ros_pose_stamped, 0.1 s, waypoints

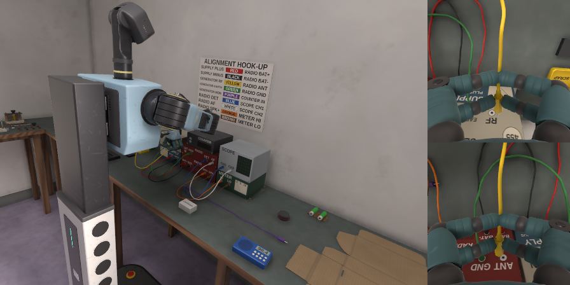R 412 123 918, 2 0 -100, 8 100 0, 0, tips 19 -5 107, 19 6 107, -19 11 107, -19 -10 107. L 401 302 929, 4 0 -100, -6 100 0, 0, tips 19 5 107, 19 -6 107, -19 -11 108, -19 10 108. Base. Camera -402 -761 1403, 76 57 -32, 62 -78 10
right_pose: {position: {x: 0.4120, y: 0.1231, z: 0.9181}, orientation: {x: 0.038, y: 0.999, z: -0.002, w: 0.012}}
right_gripper: {position: 0.0000}
right_thumb: {thumb_x: 0.0186, thumb_y: -0.0048, thumb_z: 0.1068}
right_index: {index_x: 0.0186, index_y: 0.0064, index_z: 0.1070}
right_middle: {middle_x: -0.0186, middle_y: 0.0108, middle_z: 0.1067}
right_ring: {ring_x: -0.0186, ring_y: -0.0103, ring_z: 0.1069}
left_pose: {position: {x: 0.4015, y: 0.3018, z: 0.9293}, orientation: {x: -0.031, y: 0.999, z: 0.001, w: 0.021}}
left_gripper: {position: 0.0000}
left_thumb: {thumb_x: 0.0186, thumb_y: 0.0051, thumb_z: 0.1075}
left_index: {index_x: 0.0186, index_y: -0.0058, index_z: 0.1071}
left_middle: {middle_x: -0.0186, middle_y: -0.0108, middle_z: 0.1075}
left_ring: {ring_x: -0.0186, ring_y: 0.0101, ring_z: 0.1075}
base: {forward: 0.0000, left: 0.0000, turn_left: 0.000}

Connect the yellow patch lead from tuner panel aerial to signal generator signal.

right_pose: {position: {x: 0.4300, y: 0.1235, z: 0.8952}, orientation: {x: 0.035, y: 0.999, z: 0.002, w: 0.018}}
right_thumb: {thumb_x: 0.0186, thumb_y: 0.0039, thumb_z: 0.1000}
right_index: {index_x: 0.0186, index_y: -0.0075, index_z: 0.0950}
right_middle: {middle_x: -0.0186, middle_y: -0.0030, middle_z: 0.0958}
right_ring: {ring_x: -0.0186, ring_y: 0.0035, ring_z: 0.0959}
left_pose: {position: {x: 0.4085, y: 0.3014, z: 0.9158}, orientation: {x: -0.003, y: 1.000, z: -0.001, w: 0.024}}
left_thumb: {thumb_x: 0.0186, thumb_y: -0.0046, thumb_z: 0.0996}
left_index: {index_x: 0.0186, index_y: 0.0080, index_z: 0.0950}
left_middle: {middle_x: -0.0186, middle_y: 0.0040, middle_z: 0.0960}
left_ring: {ring_x: -0.0186, ring_y: -0.0045, ring_z: 0.0960}
base: {forward: 0.0000, left: -0.0001, turn_left: 0.000}
